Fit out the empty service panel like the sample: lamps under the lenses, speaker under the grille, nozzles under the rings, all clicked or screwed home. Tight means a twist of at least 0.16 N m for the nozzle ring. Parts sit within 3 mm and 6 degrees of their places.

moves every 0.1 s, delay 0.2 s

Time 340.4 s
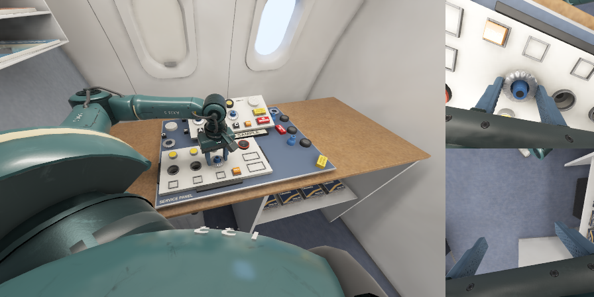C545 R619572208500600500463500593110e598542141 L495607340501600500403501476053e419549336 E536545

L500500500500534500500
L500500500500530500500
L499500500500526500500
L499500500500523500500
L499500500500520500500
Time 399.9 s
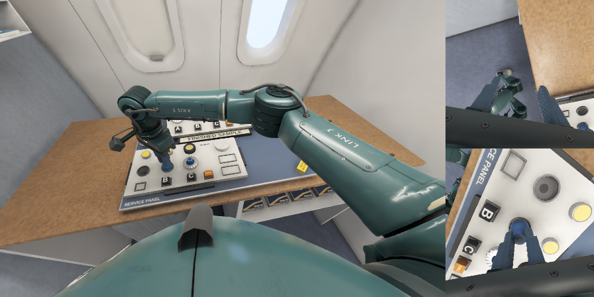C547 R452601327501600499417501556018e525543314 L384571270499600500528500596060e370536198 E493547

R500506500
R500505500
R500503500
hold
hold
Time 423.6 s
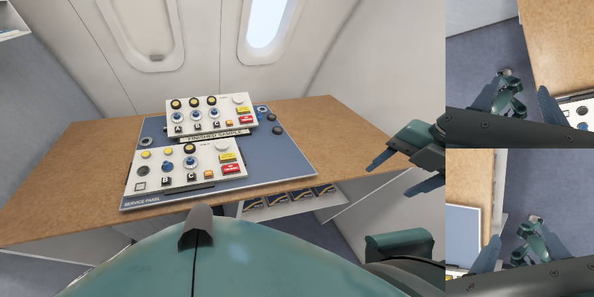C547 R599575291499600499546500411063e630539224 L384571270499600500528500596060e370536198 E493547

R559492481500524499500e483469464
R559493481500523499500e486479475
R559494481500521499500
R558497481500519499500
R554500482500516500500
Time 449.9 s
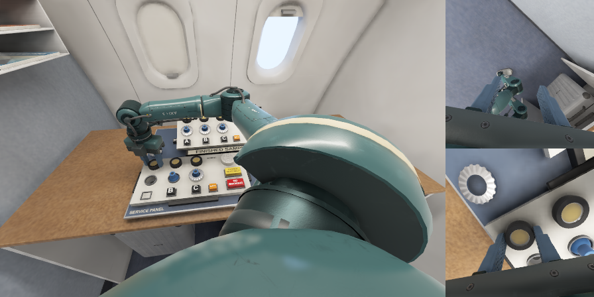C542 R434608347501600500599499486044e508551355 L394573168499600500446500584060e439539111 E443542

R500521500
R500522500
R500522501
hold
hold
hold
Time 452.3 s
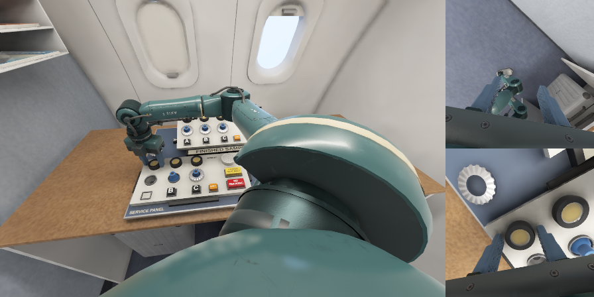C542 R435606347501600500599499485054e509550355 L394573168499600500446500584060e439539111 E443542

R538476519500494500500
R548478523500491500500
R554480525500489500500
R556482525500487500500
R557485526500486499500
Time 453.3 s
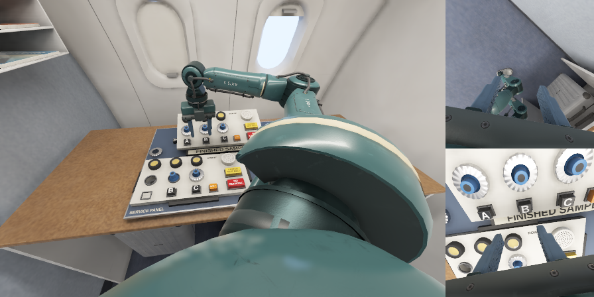C542 R486587370500600500597500525054e557541351 L394573168499600500446500584060e439539111 E443542

R557495527500482500500
R558497527500482500500
R558500527500482500500e528499480
R558503527500483499500e523501482
R557506527500484499500
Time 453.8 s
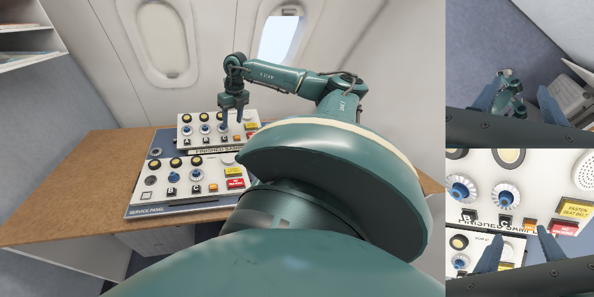C542 R516585384500600499584500555054e576538340 L394573168499600500446500584060e439539111 E443542

R556510526500485499500
R554516525501487500500
R550521523501488500500
R540525519500491500500
R529525514500493499500e501502499
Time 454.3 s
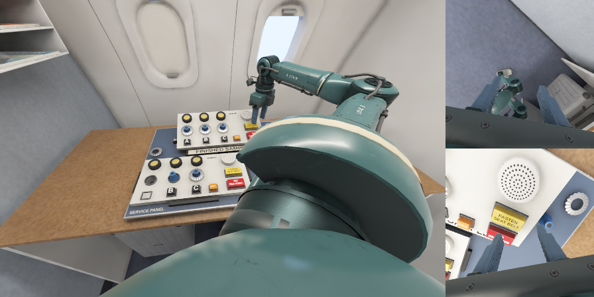C542 R545591397500600499567500574054e583538333 L394573168499600500446500584060e439539111 E443542

R518520509e500503500
R510514505501498500500e500503501
R504507501
R502505500
hold
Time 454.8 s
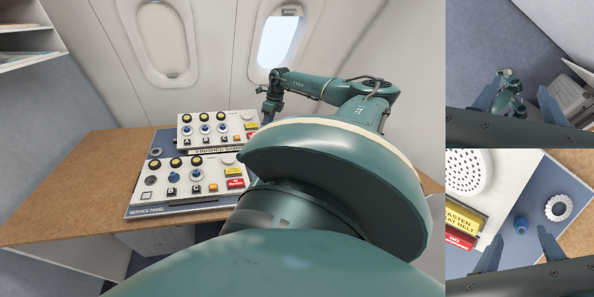C542 R554600401500600499562501578054e583539333 L394573168499600500446500584060e439539111 E443542

hold
R501505501500500498477
hold
R501504501
hold
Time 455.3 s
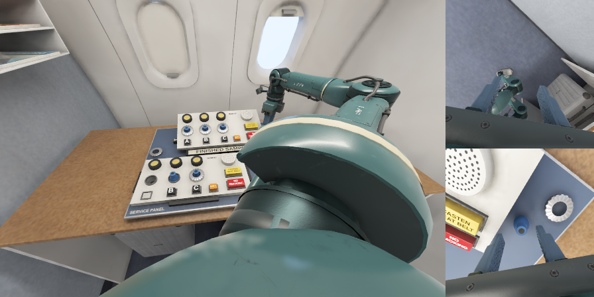C542 R555601401500600499562501578043e583539333 L394573168499600500446500584060e439539111 E443542

hold
hold
R501503500
R502508500
R502513500500500499500
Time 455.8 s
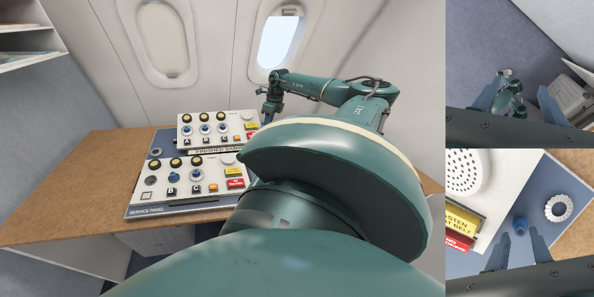C542 R554601401501600499562500578032e583539333 L394573168499600500446500584060e439539111 E443542

R502516501
R501514500
R500510500
R499506500
hold
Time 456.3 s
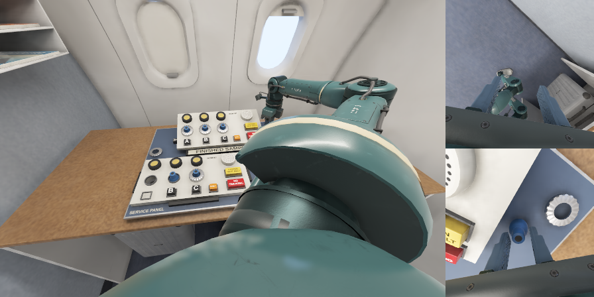C542 R555608401502600499562499578032e583539333 L394573168499600500446500584060e439539111 E443542

hold
hold
R500498500
R500497500
R500497500
R499498500499500501500
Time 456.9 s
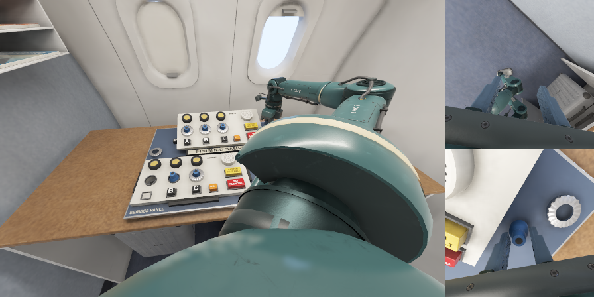C542 R555608401502600499562499578032e583539333 L394573168499600500446500584060e439539111 E443542

hold
R500500500
hold
hold
R500500500500500500468
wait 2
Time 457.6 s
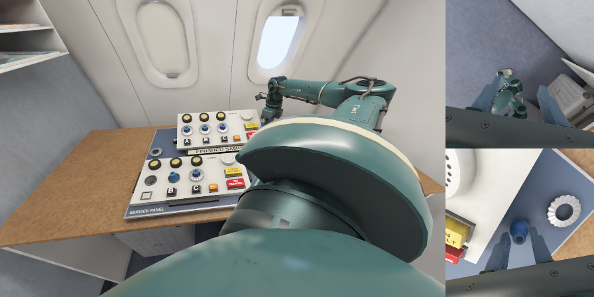C542 R555607401501600499562501578032e582539334 L394573168499600500446500584060e439539111 E443542

hold
hold
hold
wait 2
R500493500
R500484500
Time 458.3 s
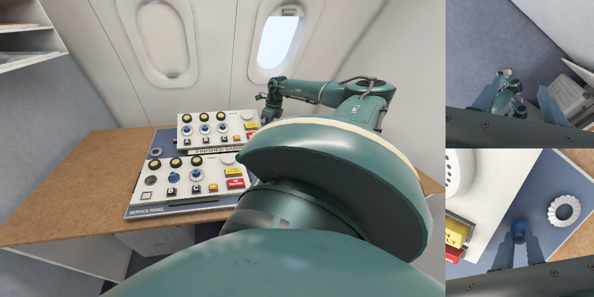C542 R555607401501600499562501578018e582539334 L394573168499600500446500584060e439539111 E443542

R500470500
R499460499
R491457494e502501498
R481462488500501500500
R467471480500502500500
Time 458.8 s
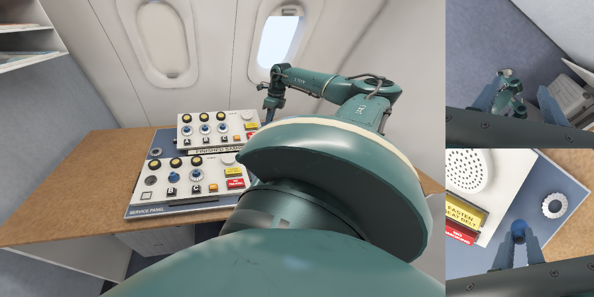C542 R554591400501600499562500579018e583538332 L394573168499600500446500584060e439539111 E443542

R456480473500502500500
R449488468500502500500
R446493467499503500500
R446497467499504500500
R446499467499504501500
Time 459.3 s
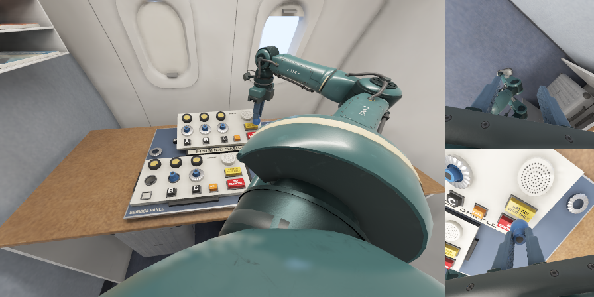C542 R531581386501600500565499576018e582537334 L394573168499600500446500584060e439539111 E443542

R446502467499504501500
R446503467499504501500
R447504467500504500500
R447505467500504500500
R447507467500504500500
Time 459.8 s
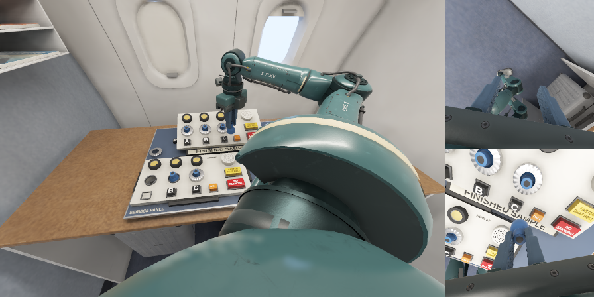C542 R503582369501600499570500571018e571539343 L394573168499600500446500584060e439539111 E443542

R447508468500504500500e458505522
R447509468500504500500 Le500501500
R447509467500504501500e450504518
R448511467500504501500e450502514
R448510468500504501500
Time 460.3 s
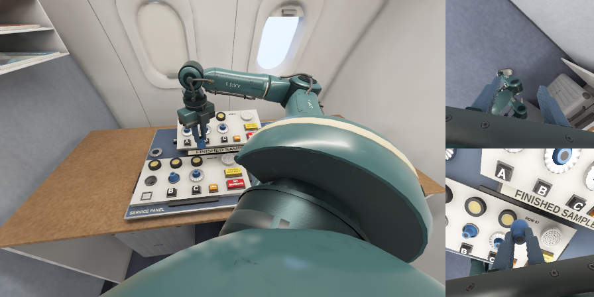C542 R475587352502600500575499566018e548542354 L394573168499600500446500584060e439539111 E443542

R449513468500504500500
R450514469500503500500
R454515471500503500500
R461514476
R470512481500501501500
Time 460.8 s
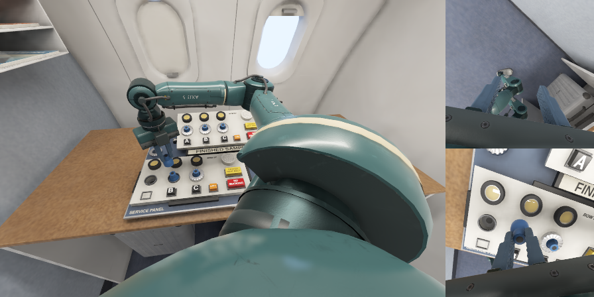C542 R448593336502600500579498561018e519545357 L394573168499600500446500584060e439539111 E443542

R478511486
R486509492
R492508496
R496505498
hold
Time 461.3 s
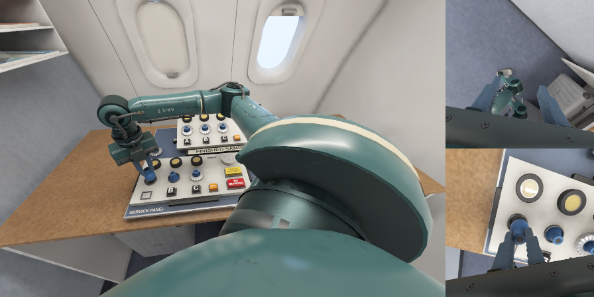C542 R437599330502600500580499560018e507548355 L394573168499600500446500584060e439539111 E443542

R500500500
hold
R500500500499501500500
R500500500
R500500500500500500500
hold
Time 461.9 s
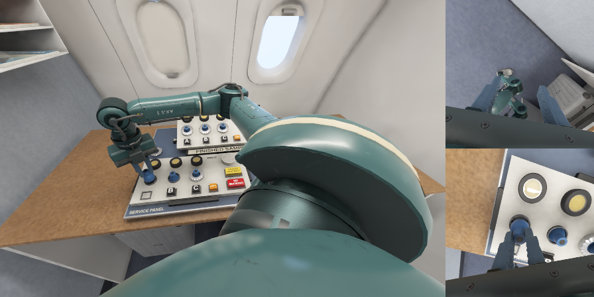C542 R437599329501600499580499559018e507548355 L394573168499600500446500584060e439539111 E443542

R500501500
R500502501
R500504501
R500505500
R500505500
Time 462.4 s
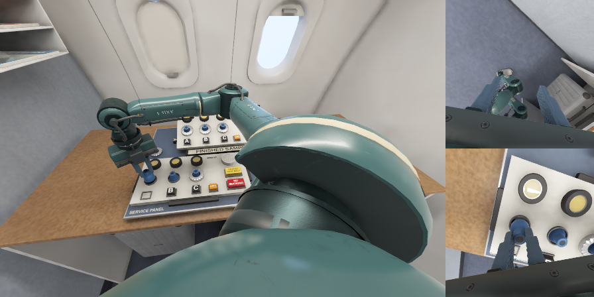C542 R437600329501600500580499560018e507549355 L394573168499600500446500584060e439539111 E443542

R500506500
R500506500
R500506500
R499505500
R500506500
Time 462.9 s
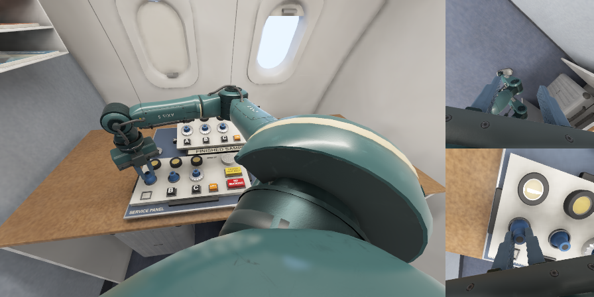C542 R437603329501600500580499560018e507550354 L394573168499600500446500584060e439539111 E443542

R500506500
R500505500
R500503500
hold
hold
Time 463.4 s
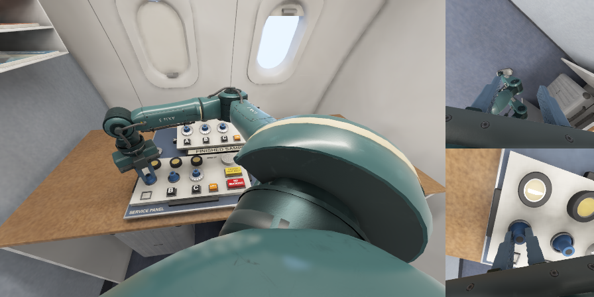C542 R437606329501600500580499560018e507551354 L394573168499600500446500584060e439539111 E443542

R500500500500500500511
hold
hold
hold
hold
hold
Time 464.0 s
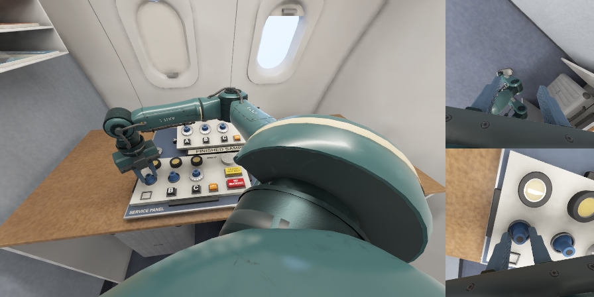C542 R437606329501600500580499560029e507551354 L394573168499600500446500584060e439539111 E443542

R500493500500500500537
R503486500
R515481501500499500500
R529479503500498500500
R542480511500495500500
R550482518500493500500
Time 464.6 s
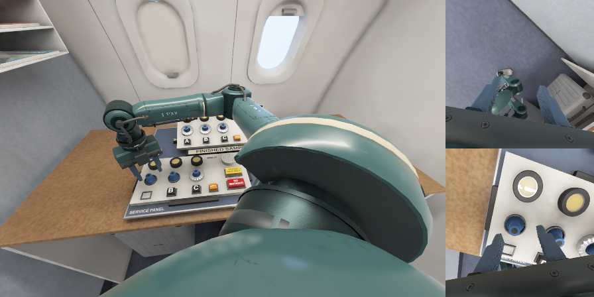C542 R443599330501600500579499561062e513548356 L394573168499600500446500584060e439539111 E443542

R554484524500491500500
R555485528500490499500
R554487531500489499500
R553489532500488499500
R553490533500487500500
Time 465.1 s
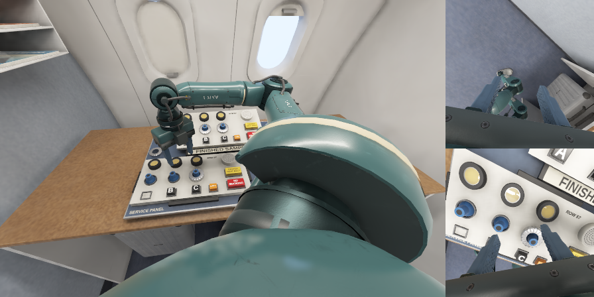C542 R471590342501600500568499573066e543543356 L394573168499600500446500584060e439539111 E443542

R553491534500486500500
R552493536501486499500
R551494536501486499500
R551495537500485499500
R551496537500485500500e531497477
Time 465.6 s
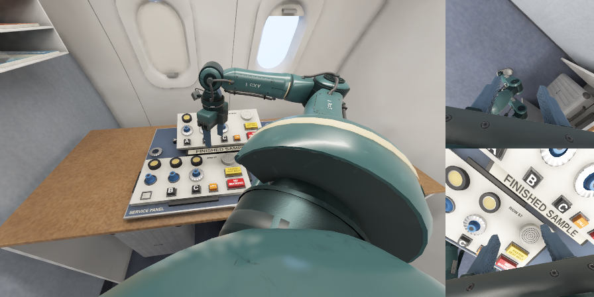C542 R498586360501600500548499587066e570539344 L394573168499600500446500584060e439539111 E443542

R550498538500485500500e525500479
R549500538500485500500
R550501540500485499500
R549502540501485499500
R547505541501486500500
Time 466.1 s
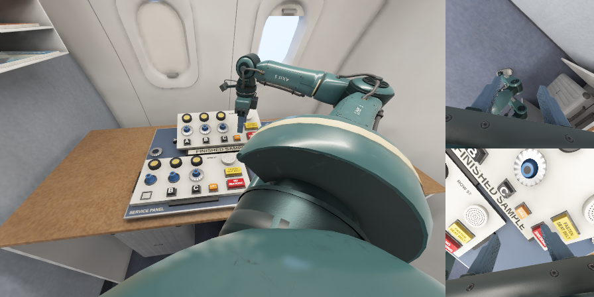C542 R525585380501600499524501597066e582537334 L394573168499600500446500584060e439539111 E443542

R546508541501486500500e500503501
R546511542500487499500
R544514543500488499500
R539518542501490500500
R534522541501491500500
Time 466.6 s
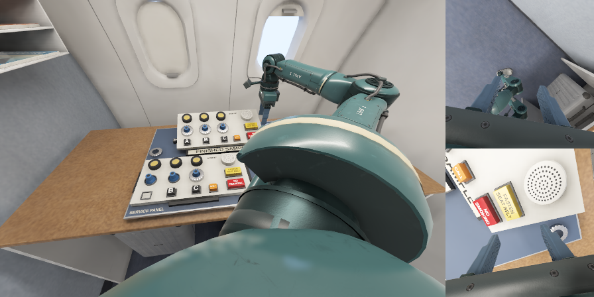C542 R550590402501600499500501600066e581538335 L394573168499600500446500584060e439539111 E443542

R527524535501492499500
R519522528501494499500
R510517519
R504512512501498500500
R501507506
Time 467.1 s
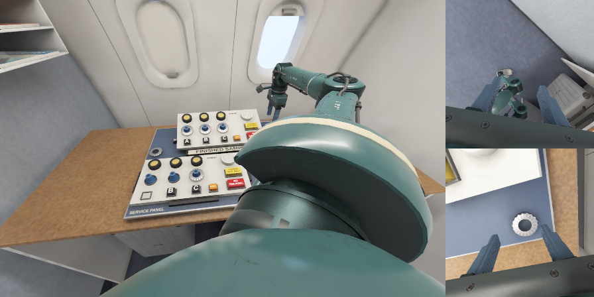C542 R563600418500600500489500599066e571540344 L394573168499600500446500584060e439539111 E443542

R500503503
hold
hold
hold
R500508499
R501516498499501500500
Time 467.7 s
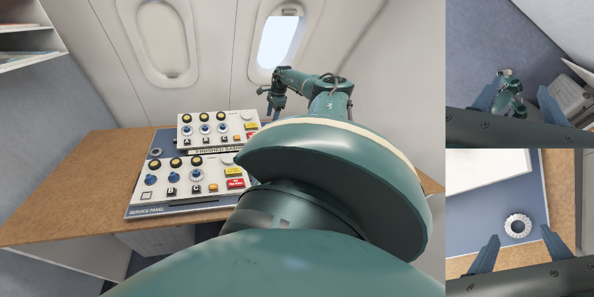C542 R564602419500600500488500599066e569540345 L394573168499600500446500584060e439539111 E443542

R502522498
R501523499
R501519499
R500512500
R500506500
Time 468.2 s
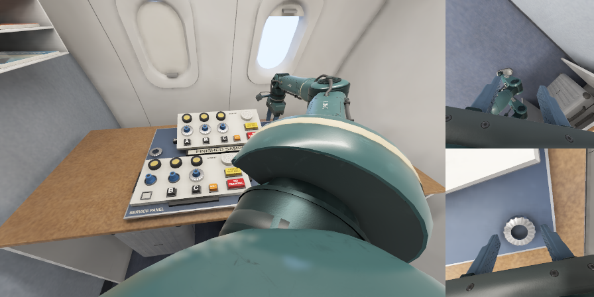C542 R564611419501600499489501599066e567541346 L394573168499600500446500584060e439539111 E443542

R499502500500500499500
R500500500
R500499500500500500500
R500500500500500500460
R500500500500500500460
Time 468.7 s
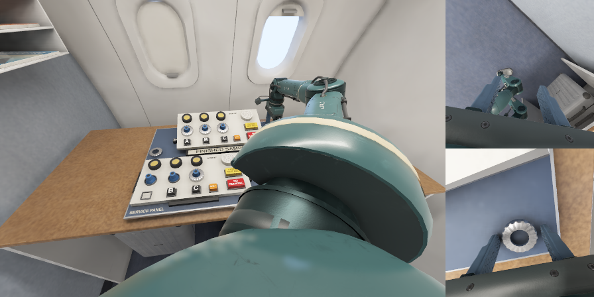C542 R564613419501600499489501599066e567542346 L394573168499600500446500584060e439539111 E443542

R500500500500500500460
R500500500500500500460
R500500500500500500490
R500500500500500500490
R500500500500500500490
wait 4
R500493500
R500484499
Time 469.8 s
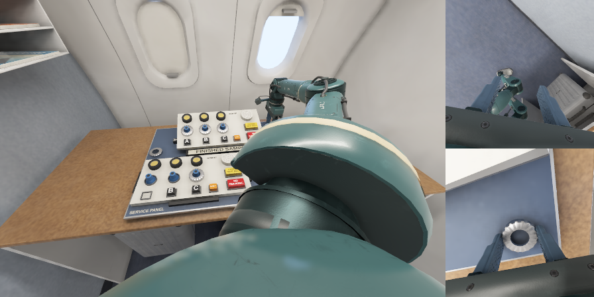C542 R564613419501600499489501599053e567542346 L394573168499600500446500584060e439539111 E443542

R499471497
R496461492500499500500
R488459479500492500500
R478463467500485501500e530495478
R469470459499479501500e527498476
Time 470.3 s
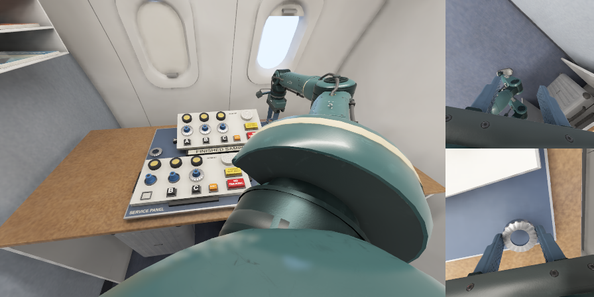C542 R563600416501600500487501599053e574539341 L394573168499600500446500584060e439539111 E443542

R462476457499475500500e520500481
R457483457499471500500
R454487458499469501500
R453491458499466501500
R451494458499464500500
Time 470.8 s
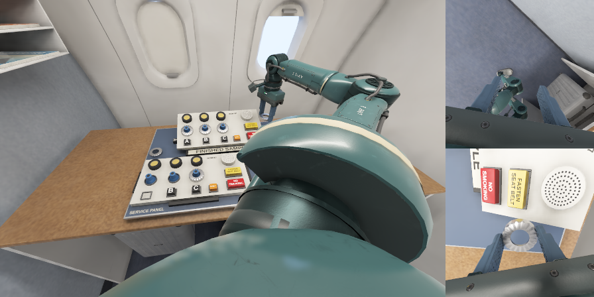C542 R544587395501600500446501584053e584538332 L394573168499600500446500584060e439539111 E443542

R450496459499462500500
R449498460499461501500e489504512
R448500460499460501500e484505516
R448501461499459500500e479504520
R448503462499459500500
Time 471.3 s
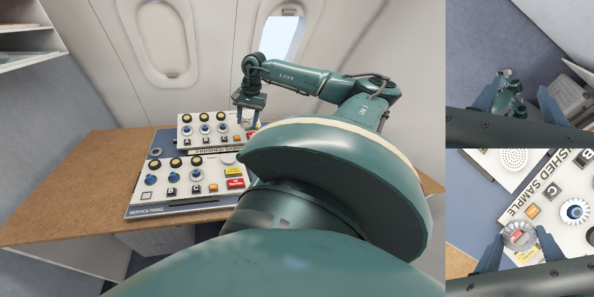C542 R519584374501600500406500533053e580538335 L394573168499600500446500584060e439539111 E443542

R448504463500460500500
R448505464500461500500
R447506464500461500500
R446507465499461500500
R447508466499463500500
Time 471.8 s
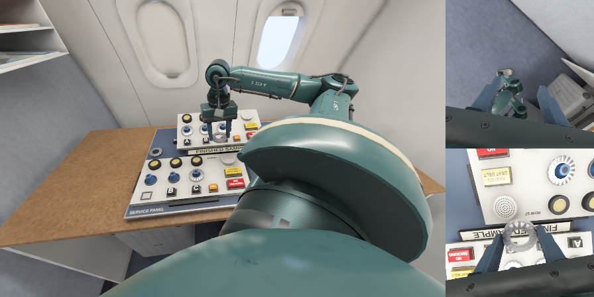C542 R491586355501600501408501461053e562540349 L394573168499600500446500584060e439539111 E443542

R447509468499466501500
R447510470500468501500e442504513
R446512471500469500500e438504508
R446512473500472500500
R451513477500477501500
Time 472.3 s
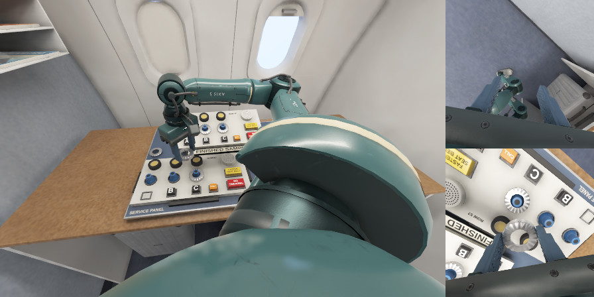C542 R463590338501600500450500413053e531543357 L394573168499600500446500584060e439539111 E443542

R458513484500483501500
R467512491500488501500
R475510495500492500500
R484508498500496500500
R491507500500498501500
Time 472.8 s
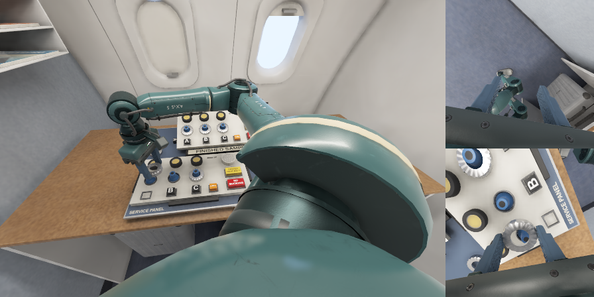C542 R441597329501600500483500402053e509547355 L394573168499600500446500584060e439539111 E443542

R496505501
R498503501
hold
hold
hold
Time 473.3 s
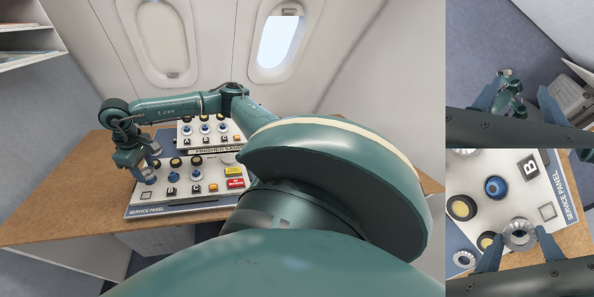C542 R437600329500600500485500401053e507548355 L394573168499600500446500584060e439539111 E443542

R500503500
R500506501
R500510501
R500512501
R500512500
R500511500
